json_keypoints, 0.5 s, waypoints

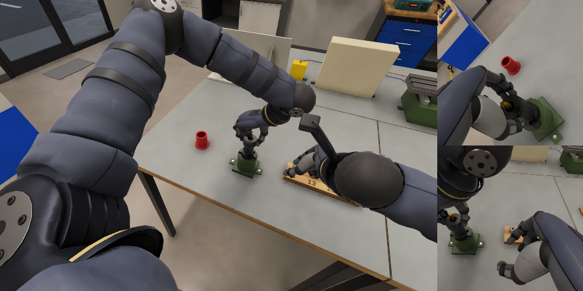R 456 91 1062, 0 50 -86, 100 -8 -5, 19, tips 15 23 124, 15 70 125, 7 43 74, -10 40 66, -21 39 60. L 525 251 1005, 0 0 -100, 2 -100 0, 35, tips 16 -20 124, 23 -70 125, 5 -70 126, -10 -43 56, -22 -42 51. Base. Camera 113 49 1453, 53 43 -73, 62 -78 0
{"right": {"points": [456.4, 30.8, 1166.1, 437.2, 92.8, 1063.4, 475.6, 89.6, 1061.5], "thumb": [15.2, 23.2, 124.1], "index": [15.2, 70.3, 125.4], "middle": [6.5, 43.2, 73.8], "ring": [-9.9, 40.0, 65.8], "little": [-21.2, 38.7, 59.9]}, "left": {"points": [525.3, 250.8, 1125.1, 525.7, 223.4, 1005.0, 524.7, 278.8, 1005.2], "thumb": [16.2, -19.8, 124.3], "index": [23.4, -69.9, 125.3], "middle": [5.4, -70.5, 125.8], "ring": [-10.0, -43.0, 55.7], "little": [-21.7, -41.5, 50.6]}, "base": [0.0, 0.0, 0.000]}

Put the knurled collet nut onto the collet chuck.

{"right": {"points": [456.2, 32.0, 1166.2, 437.0, 93.9, 1063.4, 475.5, 90.7, 1061.5], "thumb": [15.3, 23.3, 124.2], "index": [15.2, 70.3, 125.5], "middle": [6.5, 43.3, 73.4], "ring": [-9.9, 40.7, 65.4], "little": [-21.3, 39.2, 59.6]}, "left": {"points": [525.9, 250.6, 1123.9, 508.5, 240.5, 1003.9, 543.2, 261.9, 1004.0], "thumb": [15.1, -40.7, 119.3], "index": [22.4, -60.6, 123.3], "middle": [6.4, -60.4, 121.7], "ring": [-10.2, -43.3, 55.5], "little": [-21.3, -41.5, 50.6]}, "base": [-0.1, 0.0, 0.000]}
